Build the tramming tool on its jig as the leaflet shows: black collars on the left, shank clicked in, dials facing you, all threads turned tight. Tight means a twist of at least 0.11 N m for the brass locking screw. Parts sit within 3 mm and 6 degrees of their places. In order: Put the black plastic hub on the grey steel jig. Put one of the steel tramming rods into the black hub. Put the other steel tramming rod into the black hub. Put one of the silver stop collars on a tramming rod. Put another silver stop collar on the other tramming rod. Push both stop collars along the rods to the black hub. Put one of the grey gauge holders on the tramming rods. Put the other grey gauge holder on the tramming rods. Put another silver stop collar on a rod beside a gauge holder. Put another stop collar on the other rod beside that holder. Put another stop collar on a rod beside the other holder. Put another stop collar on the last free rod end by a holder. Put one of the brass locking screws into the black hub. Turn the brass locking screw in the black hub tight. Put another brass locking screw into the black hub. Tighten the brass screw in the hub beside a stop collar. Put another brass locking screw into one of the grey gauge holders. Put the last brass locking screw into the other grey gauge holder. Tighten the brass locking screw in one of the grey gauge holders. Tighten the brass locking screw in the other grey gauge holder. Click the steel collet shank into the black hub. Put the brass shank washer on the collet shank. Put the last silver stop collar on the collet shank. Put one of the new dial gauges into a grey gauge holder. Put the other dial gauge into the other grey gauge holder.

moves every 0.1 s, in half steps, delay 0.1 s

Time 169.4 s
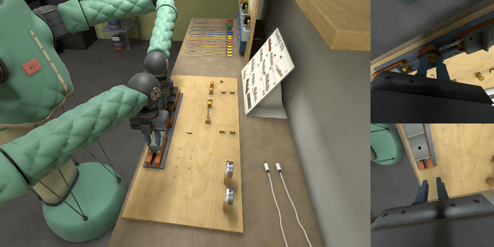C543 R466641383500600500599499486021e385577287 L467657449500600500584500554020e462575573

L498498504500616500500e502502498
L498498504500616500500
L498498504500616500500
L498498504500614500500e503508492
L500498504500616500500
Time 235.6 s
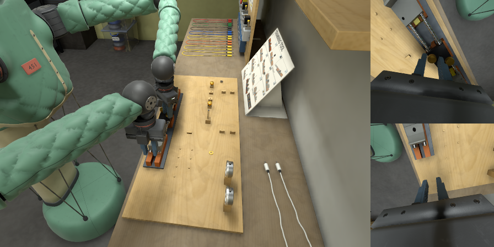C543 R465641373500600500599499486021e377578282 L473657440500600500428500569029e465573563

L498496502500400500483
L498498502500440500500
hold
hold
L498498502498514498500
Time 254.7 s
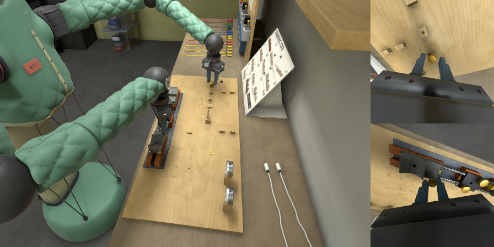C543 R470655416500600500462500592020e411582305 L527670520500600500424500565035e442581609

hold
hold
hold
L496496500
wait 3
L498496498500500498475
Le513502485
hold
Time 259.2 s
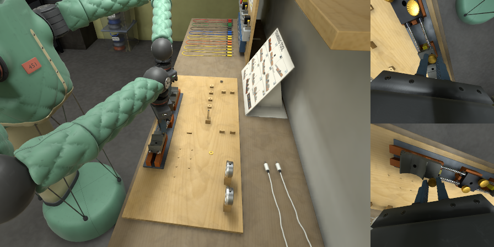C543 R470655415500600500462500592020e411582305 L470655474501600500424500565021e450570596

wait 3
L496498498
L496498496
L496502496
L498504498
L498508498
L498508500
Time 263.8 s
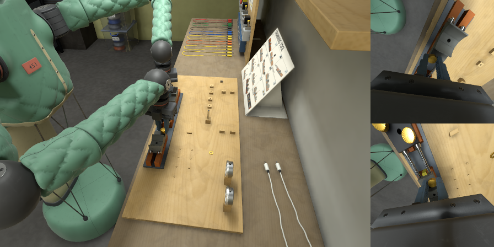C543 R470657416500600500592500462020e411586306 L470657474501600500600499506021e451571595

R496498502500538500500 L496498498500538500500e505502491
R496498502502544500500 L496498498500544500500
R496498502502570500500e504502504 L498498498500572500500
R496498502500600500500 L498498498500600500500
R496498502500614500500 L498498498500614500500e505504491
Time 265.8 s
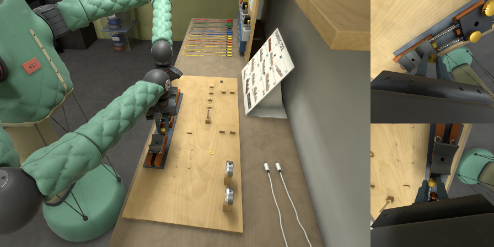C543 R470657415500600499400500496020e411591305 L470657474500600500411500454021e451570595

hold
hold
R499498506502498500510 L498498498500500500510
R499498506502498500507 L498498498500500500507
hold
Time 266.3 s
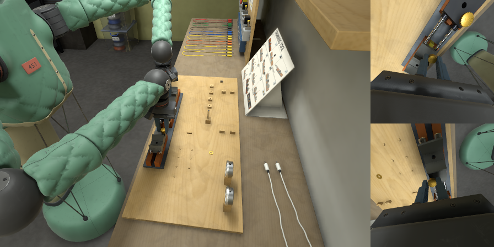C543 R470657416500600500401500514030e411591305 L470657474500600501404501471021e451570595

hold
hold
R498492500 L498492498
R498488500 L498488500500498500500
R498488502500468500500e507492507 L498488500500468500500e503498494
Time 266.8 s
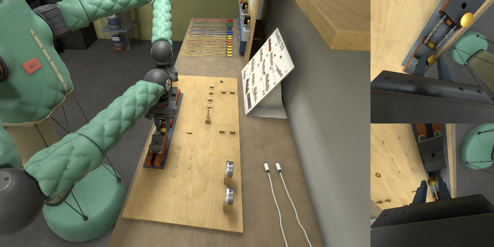C543 R470656416500600500401500513027e411591305 L470656474501600500404501470028e451570595

R498494502500424500500e507492507 L498494500500424500500e504498496
R498496500500396498500 L498496500500394500500
R498498498500390500500 L498498500498388500500e504508496
R498498500500386500500 L498498500498386500500
R498498502500384500500 L498498500500386500500e505502491
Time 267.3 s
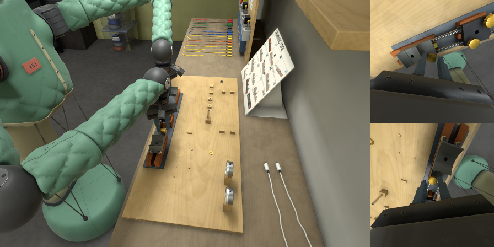C543 R470655416500600500417500444027e411589305 L470656474500600500449500414028e451569595

R496498500500384498500e507494507 L498498500500386500500
R498496500500388498500 L498496498500386498500
R498496500500388500500 L496496500500388500500
R498498500500388500500 L498498500500388500500e505504493
R498498500500388500500 L500498500500388500500
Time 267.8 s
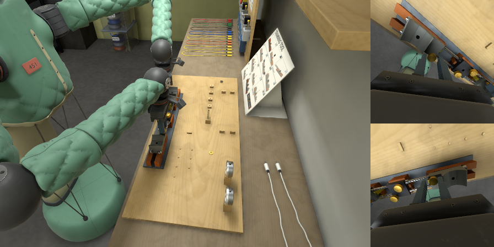C543 R470655416500600500505500400027e411587305 L470656474500600500546500411028e451570595

R498496500500386500500e507496505 L498498500500386500500e505500491
R498498500500384500500 L496498500500384500500
R498496500500386498500 L498496500500386500500
R496498500500388500500e505500506 L498498500500388500500e505508493
R498498500500388500500 L498498500500388500500
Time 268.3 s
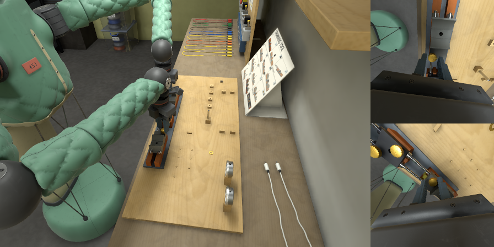C543 R470655416501600500587500452027e411586306 L470656474500600500600500493028e451570595

R498498500500388500500 L498496500500388500500e505504491
R498498500500384500500 L498498500498384500500
R498496500500386500500e507498505 L498496500500386498500e505504491
R498496500500386500500 L496498500500386500500
R498496500500386500500 L498496498500386500500e505502493
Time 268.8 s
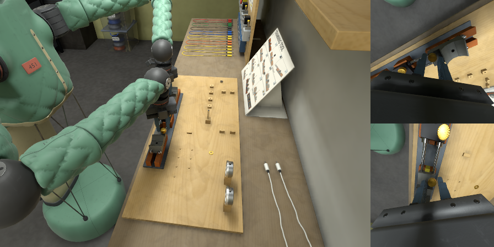C543 R470655416500600500587500548027e411585306 L470656474500600501559499581028e451570594

R498498500500388500500 L498498500498388500500
R498496500500386500500e507498505 L498496500500386498500e504500496
R498498500500388500500 L498498500500388500500
R498496500500388498500 L498498500500388500500e505502491
R498498500500386500500 L498498500498386500500
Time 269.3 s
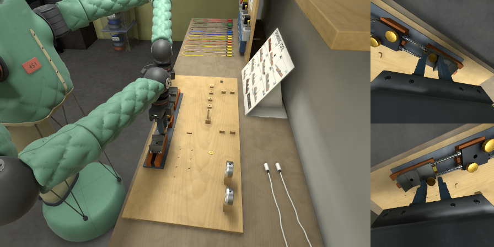C543 R470655416500600500506500600027e411584306 L470656474500600500464500593028e451570594

R498496500500386500500e507500505 L498496500500386498500
R498498500500386500500 L496498500500386500500
R498498500500396498500 L498498500500396500500
R496506500498438500500 L498504500500438500500
R498504500500474500483 L498504500500474500483
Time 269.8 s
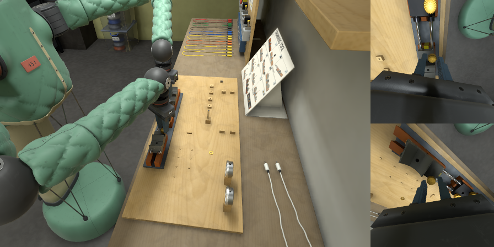C543 R470656416500600500421500561027e412584306 L470656474500600500402500522028e451570595

R498502500500496500500 L496504500
hold
hold
R498498502500512500500e507498507 L498500500500512500500e503508494
R498498502500550500500 L498500500500550500500e503502494
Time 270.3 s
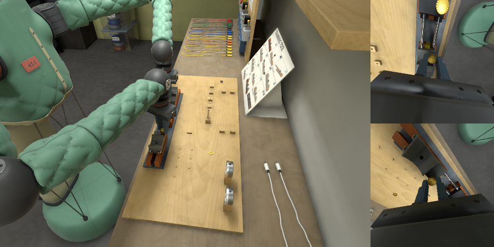C543 R470657416500600500420500560020e412583306 L470657474500600500402500520021e451571595

R498498502500590500500 L498500498500590500500
R496498502500610500500 L498500498500612500500e505500493
R496498504500614500500 L498500498500614500500
R496498504502614500500 L498500498500614500500e505506493
R497498506502614500500 L498500498500614500500
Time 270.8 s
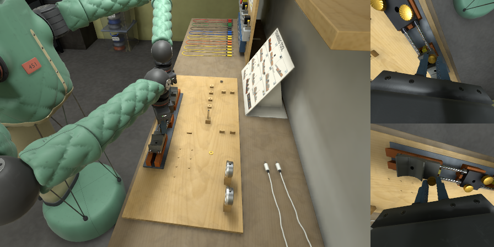C543 R471657416500600499490501599020e412584306 L470657474500600501448499586021e451570594

R497498506502612500500e507510505 L498500496500614500500e507504489
R497498508502614500500 L498500496498614500500
R497498508504606500500 L498500496498606500500e505506491
R497498508504578500500 L498500496498578500500
R497498510504552500500 L498500496498552500500
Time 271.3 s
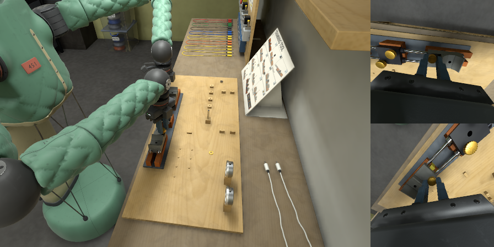C543 R470657415500600499575501567020e411585306 L470657474501600501540499592021e451570594

R497498510502542500500 L498500496498542500500
R499498510502540500500 L498500496498540500500
R499498510504538500500e507506505 L498500496498540500500e505502491
R499498510504540498500 L497500494498542500500
R499498510504562498500 L497500494500562500500
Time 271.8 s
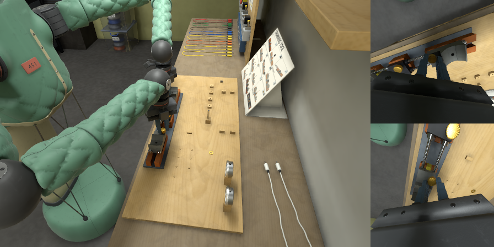C543 R470657415499600498593501536020e412585306 L470657474501600501570499571021e451569594

R499498510504592498500 L497500494498592500500e505508493
R499498510504610498500 L498500496498610502500
R501498508502614498500e507510505 L498500496498614500500e505506491
R501498508504614498500e507506507 L497500494498616500500
R501498508504614498500 L497500494498614500500
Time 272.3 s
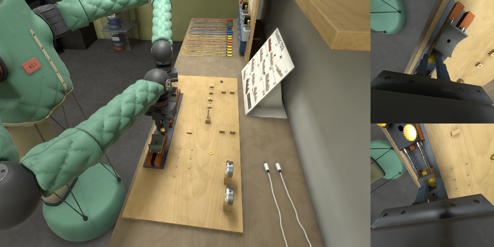C543 R470657416499600499589500454020e412587306 L470657474501600501600499496021e451569594

R501498508502616498500 L495500494498614500500e505508491
R501498508502614498500 L495500494498614500500
R501498508502614498500 L495500494500616500500e507506489
R499498508504616498500 L496500496500618500500
R499498506504614498500e502514504 L496500496498616502500e505504491
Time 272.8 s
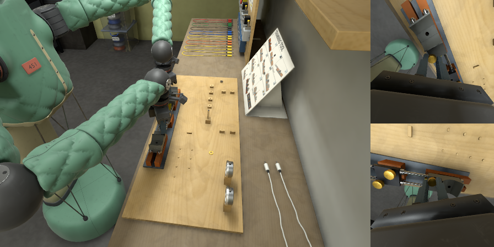C543 R470657416499600498508498400020e412589306 L470657474501600501550501413021e451569594

R499498506504616498500 L496500496498616502500
R499498506502616498500 L496500496498616500500
R499498506502614498500e505514506 L496500496498614500500e505510491
R499498506502616498500 L496500496500616502500
R499498506504616498500 L496500496500616502500e507504489
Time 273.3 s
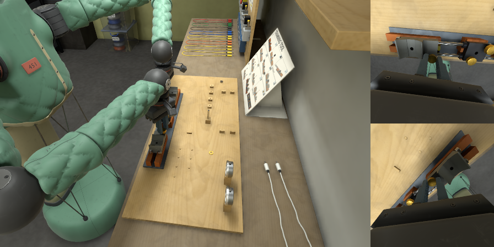C543 R470657416500600498414499448020e411590306 L470657474501600501444501417021e451569594

R499498506504616500500 L496500496498616500500
R499498506504600500500e505512506 L496500496498600500500e504506496
R499498506502560500500 L496500498498562500500
R499498506502524500500
hold
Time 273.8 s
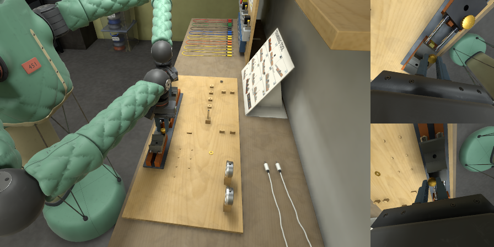C543 R470657416500600499401500513020e411592305 L470657474501600500405501470021e451569594

hold
R499498506502500500510 L498500498500500500510
R499498506502500500508 L498500498500500500507
hold
hold
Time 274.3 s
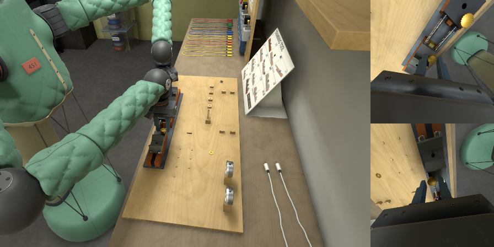C543 R470657417500600499401500514028e411592306 L470657474501600501405501470030e451569594

R498496500 L496496498
R498490498 L496492498
R498486498500486500500 L496488500498488500500
R498490498500446500500 L498490502498446500500e502502496
R498496500500408500500 L498496500500408500500e505504493
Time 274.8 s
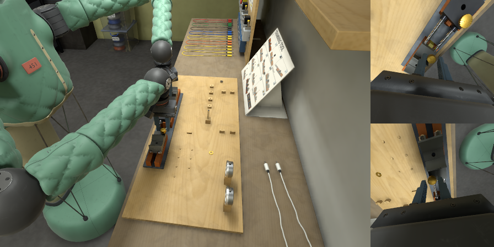C543 R470655416500600500400500506028e411591305 L470656474501600500407500464028e451569595

R498498500500390500500 L498498500500390500500
R498496500500388498500 L498498500500388500500e505504491
R498498500500386500500e507496505 L498498500500386500500
R498496500500386500500 L498496498500388500500
R498496500500388500500 L498498500500386500500e505506493
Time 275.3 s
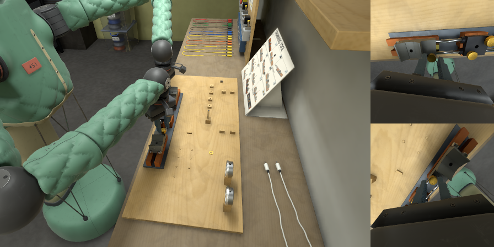C543 R470655416500600500448500415028e411589306 L470656474500600500488500401028e451569594

R498498500500388500500 L498496500500386500500
R498498500500384500500 L498496500500384498500e505504493
R496500500500386500500 L496500500500388500500
R498496500500386500500e507496505 L498498500498386500500e503502494
R498498500500386500500 L498498500498386500500
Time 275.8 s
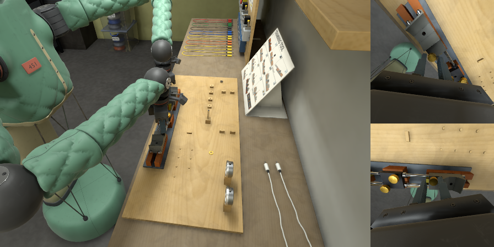C543 R470656416500600500543500410028e411588306 L470656474500600500577500436028e451569594

R498496500500386500500 L498496500500384498500
R496498500500388500500e505498506 L496498500500388500500e505508493
R498496500500386500500 L498498500500388500500
R498496500500388500500 L500496500500388500500e505500491
R498498500500388500500 L498498500500388500500
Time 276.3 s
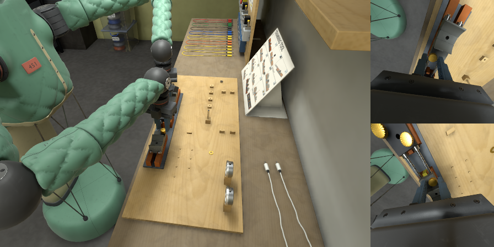C543 R470655416500600500598500480028e411586306 L470656474500600500597500522028e451569594

R498498500500386500500e507498505 L498496498500386500500e505504493
R498498500500386500500 L496498500498386500500
R498496500500386500500 L498498500498386500500e504506496
R498498500500386500500 L498498500500386500500
R498496500500386500500e507498505 L498496498500386500500e505502493
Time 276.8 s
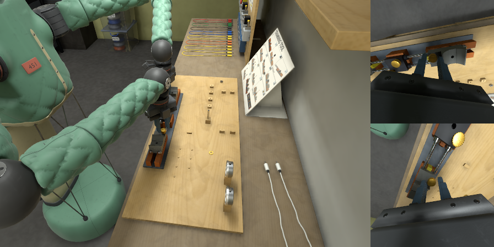C543 R470655416500600500570500572028e411585306 L470656474500600500533500594028e451569594

R498498500500386500500 L498498500500386500500
R498496500500388500500 L498496500500388500500e505504491
R498498500500388500500 L498498500500388500500
R498496500500388500500e507498507 L498496500500388498500e505504491
R498498500500388500500 L496498500500388498500
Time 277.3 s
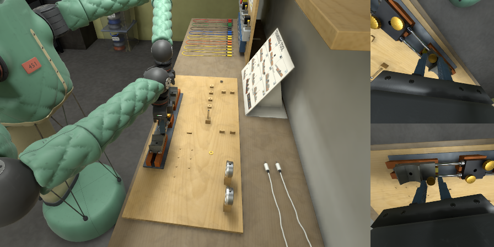C543 R470655416500600500477500597028e411584306 L470656474500600500438500579028e451569594

R498496500500386498500 L498496500498384498500e503504494
R498502500500412500500 L498502500498412500500
R498506500498458500483 L498504500500458500483
R498506500 L496508500
R498502500
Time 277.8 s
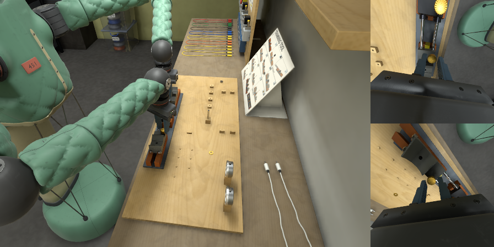C543 R470657416500600500420500559028e412584306 L470657474500600500402500520022e451569594

hold
hold
R498498502500528500500 L498502500500530500500
R498498502500572500500e505506506 L498502500500572500500e505508491
R496498502500604498500 L498502498500604500500
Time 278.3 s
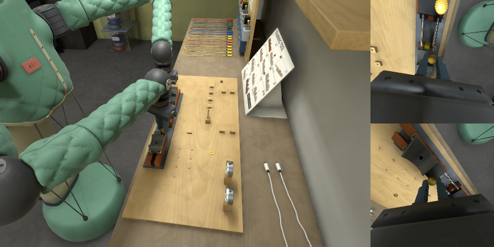C543 R470657416500600500428500569020e412584306 L470657474500600500405500532021e451569594

R496498504500614498500 L498502498500616500500e505506493
R496498504502614500500 L498502498500616500500e505500491
R497500506504614500500e504510504 L500502498500616500500
R497500506504612500500 L500502496500612500500
R497500508502588500500 L500502496498588500500
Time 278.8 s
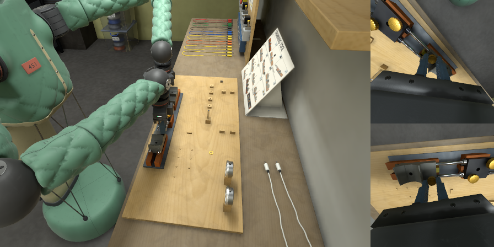C543 R471657416501600499519501598020e412585306 L470657474500600501475499597021e451568594

R497500508502558500500 L500502496498558500500
R497498510504542500500 L500502496498544500500
R497498510504538500500 L500502496498542500500e505504491
R497498510504538500500 L500502496498540500500
R497498510504538500500 L499502494498540498500
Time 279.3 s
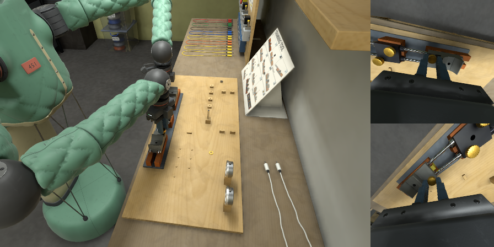C543 R470657415500600498562501578020e412586306 L470657474500600501524499597021e451568594

R497498510504540500500e504506504 L499502494498540498500
R497498510504540500500e507506507 L499502494498540500500
R499498512504540500500e507504505 L499502494496540500500
R499498512504538500500e507508505 L499502494496540500500
R499498512504538498500 L499502494496540498500
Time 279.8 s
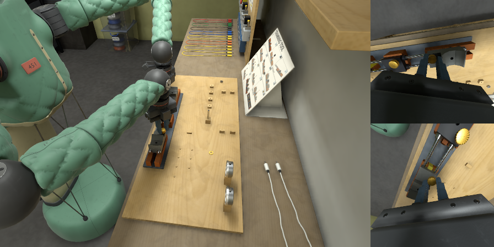C543 R470657415499600498587501550020e412586306 L470657474500600502557499582021e451569594

R499498512504538498500 L499502494498540498500e506504495
R499498512504538498500 L499502494498540500500
R499498512504540500500 L499502494498540500500
R499498512504540498500 L499502494496540500500
R501498512504540498500 L497502494496540500500
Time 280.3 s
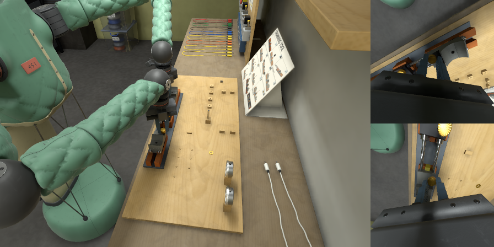C543 R470657415499600498598501521020e412586306 L470657474500600502579499561021e451569594

R501498512504538498500 L497502494496542500500e505506491
R501498510504538498500 L497502494498542498500
R501498510504538498500 L497502494498540500500
R501498510504556498500 L497502494498556500500
R501498510504584498500 L497502494496584500500e504508496
